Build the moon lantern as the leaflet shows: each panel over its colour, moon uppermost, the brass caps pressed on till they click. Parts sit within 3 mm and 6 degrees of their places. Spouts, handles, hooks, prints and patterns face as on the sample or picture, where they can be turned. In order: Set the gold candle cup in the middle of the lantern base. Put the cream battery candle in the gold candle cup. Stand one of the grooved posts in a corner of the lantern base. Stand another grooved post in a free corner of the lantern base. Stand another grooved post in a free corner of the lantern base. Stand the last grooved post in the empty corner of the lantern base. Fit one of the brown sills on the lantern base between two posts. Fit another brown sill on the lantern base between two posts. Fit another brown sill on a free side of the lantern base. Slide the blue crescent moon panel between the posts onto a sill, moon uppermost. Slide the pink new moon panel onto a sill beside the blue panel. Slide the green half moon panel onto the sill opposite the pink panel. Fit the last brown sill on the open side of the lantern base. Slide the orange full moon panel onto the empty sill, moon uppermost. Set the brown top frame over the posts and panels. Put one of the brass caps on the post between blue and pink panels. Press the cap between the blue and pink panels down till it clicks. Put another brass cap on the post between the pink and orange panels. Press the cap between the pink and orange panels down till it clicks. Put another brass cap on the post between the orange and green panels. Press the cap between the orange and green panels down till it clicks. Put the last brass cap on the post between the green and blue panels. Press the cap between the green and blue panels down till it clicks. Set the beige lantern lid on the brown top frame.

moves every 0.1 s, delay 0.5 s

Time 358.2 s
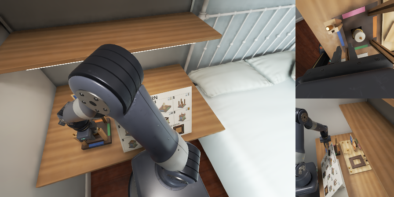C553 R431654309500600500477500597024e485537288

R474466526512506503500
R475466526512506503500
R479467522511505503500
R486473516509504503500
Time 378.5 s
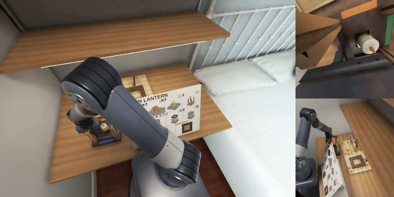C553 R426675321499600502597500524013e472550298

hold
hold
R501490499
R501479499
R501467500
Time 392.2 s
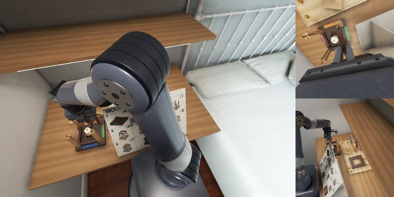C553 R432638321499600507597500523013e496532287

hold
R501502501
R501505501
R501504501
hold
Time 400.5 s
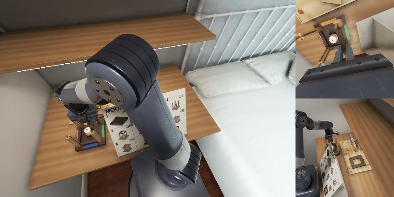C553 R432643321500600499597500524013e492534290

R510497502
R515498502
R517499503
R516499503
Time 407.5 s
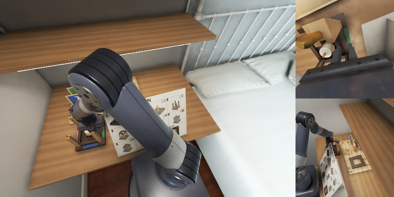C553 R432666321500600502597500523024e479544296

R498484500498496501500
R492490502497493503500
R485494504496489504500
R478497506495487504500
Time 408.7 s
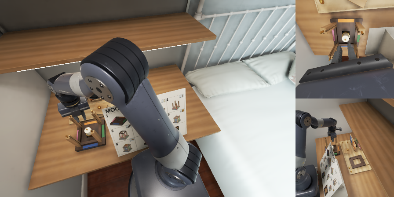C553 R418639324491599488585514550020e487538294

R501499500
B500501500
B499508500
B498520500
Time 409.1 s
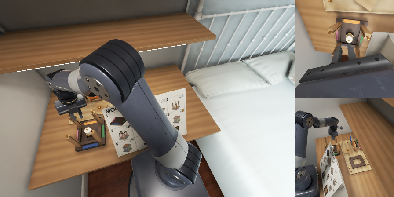C553 R415638325489598485581518556020e485540296

R499500499 B497533500
B496544500
B494553500
B494558500
B494561500
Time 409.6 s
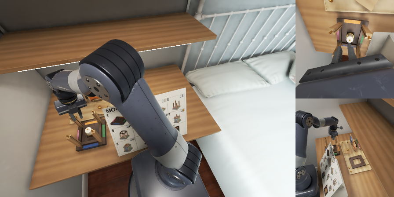C553 R415638324489598485581518556020e486540296

B494559501
B494552501
B495544500
B497533500
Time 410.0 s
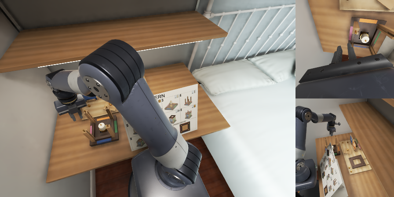C553 R415638324489598485581518556020e488540298

B498521500
hold
hold
hold
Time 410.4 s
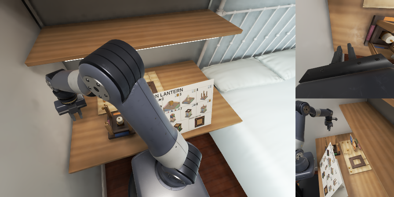C552 R415638325489598485581517556020e488540298

hold
hold
hold
hold
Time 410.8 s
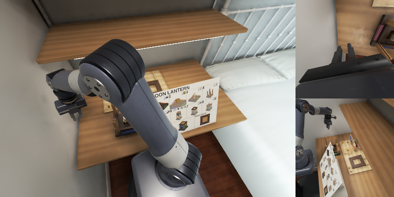C553 R415638325489598485581518556020e486539297

R501500500
R501505500e500506500
R501513500e500514500
R501520500e499520500
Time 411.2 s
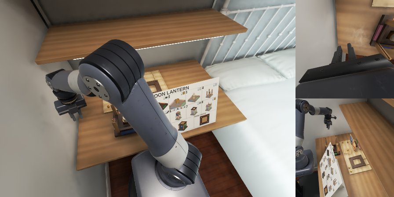C553 R415638325489598485581518556020e485540296

R501525500e498522501
R501523499e499521501
R501519499e500520500
R501518500e500520500
R501518500e500519500
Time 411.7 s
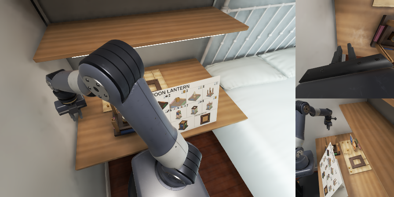C553 R415638325489598485581518556020e485539297

R501515500e501519499
R501508499e502514498
hold
R501499500
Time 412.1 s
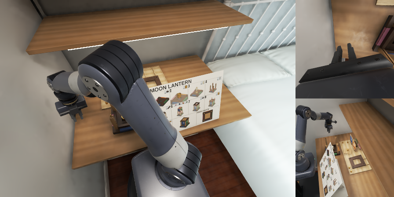C553 R415640325489598485581518556020e485539297

hold
hold
R500499507501498502500
R499498516502495504500
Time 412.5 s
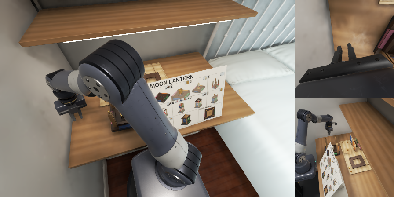C553 R415638325489598485581518556020e485540296

R499498526502492506500
R498498535503490508500
R498496543504488510500
R498496546504486511500
R498496547504486512500
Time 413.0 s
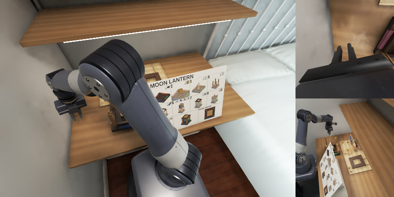C553 R415638326488598486580518557020e486540297

R498495548503486512500
R499495547502486512500
R499496545502487512500
R499495545502487513500
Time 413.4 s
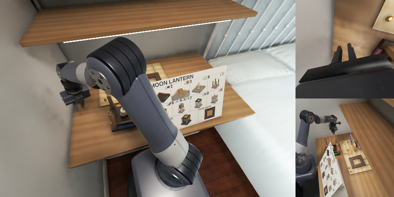C553 R414637341479597487568524570020e486542303

R501494544502486513500
R505494540503487513500
R508493536504488513500
R513492532506488512500
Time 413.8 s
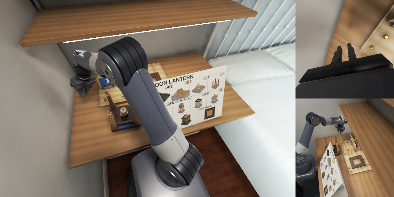C553 R413635361465592485546531583020e487547314

R517493528508488512500
R522493522509488511500
R528494518510488510500
R533495513511489510500
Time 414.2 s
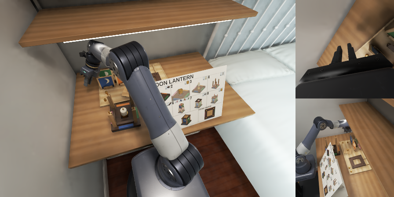C553 R413633380452585479522535591020e488557327

R536496510511489509500
R535497506510490508500
R532498503509491507500
R525498501508493505500
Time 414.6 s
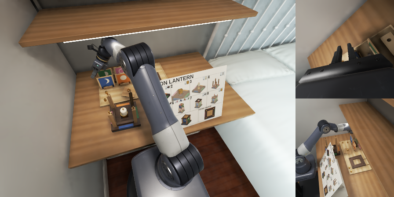C553 R420630393441578478499526596020e494561335

R516498500505496503500
R508499500502498501500
R503499500501499500500
hold
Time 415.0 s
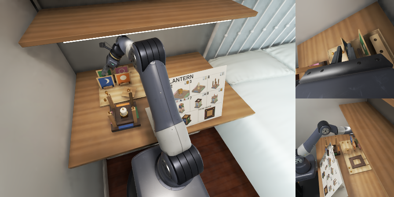C553 R435629398434573480480510598020e503557336

hold
hold
hold
R495504497
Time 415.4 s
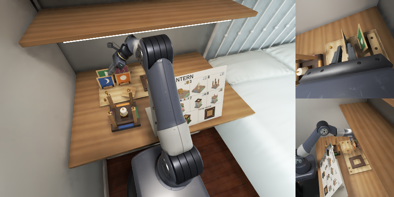C553 R442628398432571481473500596020e507555336

R489509495
R484514493
R482516493
R484514494
R490510496
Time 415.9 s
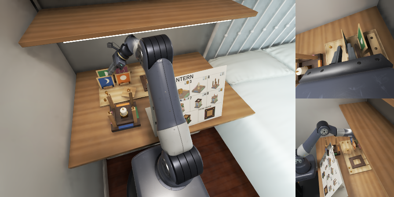C553 R442628398432571481473500596020e507555336

R495505498
hold
hold
R501499499500500501480
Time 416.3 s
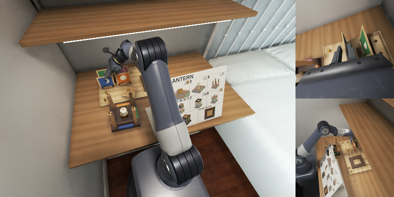C553 R435635396432571481473500596020e503557336

hold
R501499500500500500500
hold
R501499499
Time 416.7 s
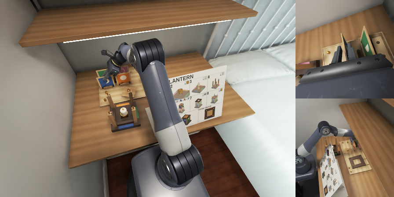C553 R432637395432571481473500596020e501558337

hold
hold
hold
hold
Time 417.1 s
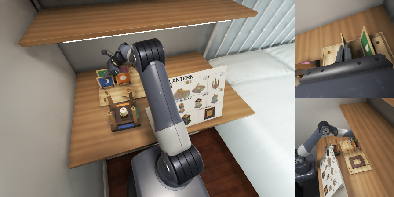C553 R432637395432571481473500596003e502559337

hold
R501498498
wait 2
R501499499
hold
R501498499
R501490499
R502481499
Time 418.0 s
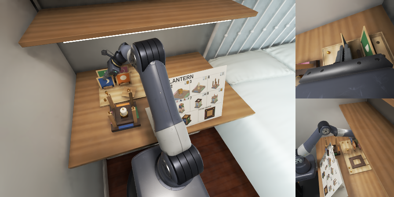C553 R432637395432571481473499596003e502558336

R503476497500499500500
R505476495500498501500
R513481487500497501500
R521486478501496501500
R529488469501495502500
R535487463501495502500
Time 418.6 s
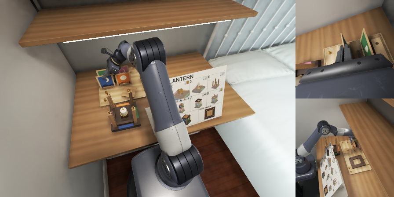C553 R433634395432571481473500596003e502557335

R536484462501494502500
R535481463501493502500
R535477464500494502500
R535472468500496502500
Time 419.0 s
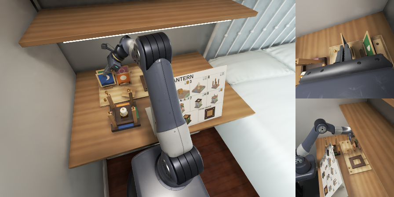C553 R438625389432570479469499595003e506550330

R532464476501499502500
R529458482501502501500
R527457483501503500500
R525460481501503500500
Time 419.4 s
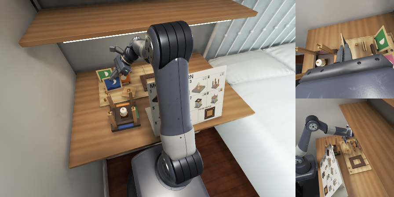C553 R452619373431568474461496592003e515538318

R523473475500504499500
R522484468499506497500
R520496465497508496500
R518502464496508496500
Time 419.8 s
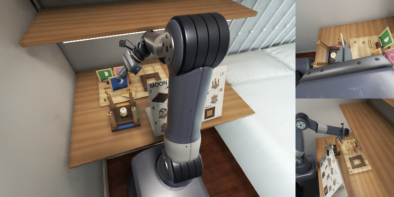C553 R466604362430566474460493591003e523530303

R514504471496507497500
R510503480497505497500
R505502491
hold
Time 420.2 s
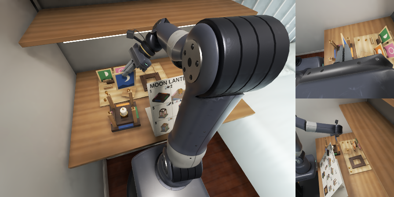C553 R476592351429568480467494594003e528525284

hold
hold
hold
hold
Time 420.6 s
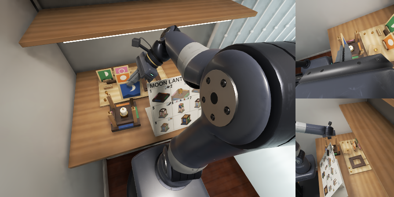C553 R482593339431570484477500597003e530524269

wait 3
R496499495500500501500
R491499489500500502500
R486499483499500504500
R483498479499500505500
R484498480499500504500
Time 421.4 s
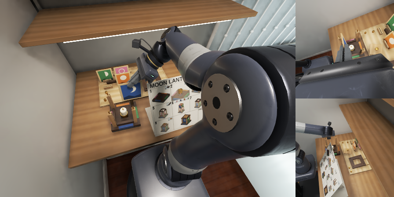C553 R482593338431571483477500597003e530524269

R487499484499500503500
R492500490499500502500
R495501494500500502500
R497505496
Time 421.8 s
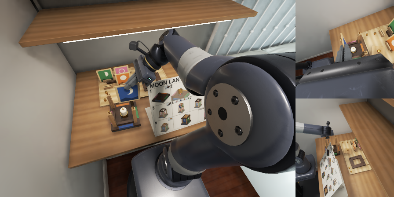C553 R479593334429568483477500597003e530524265

R499509498
R500512500
R501512500
R501507500
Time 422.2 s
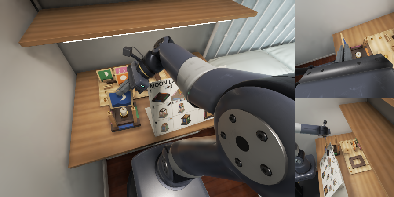C553 R473593327426565482477500597003e532525260

hold
hold
R500503500
R500506501
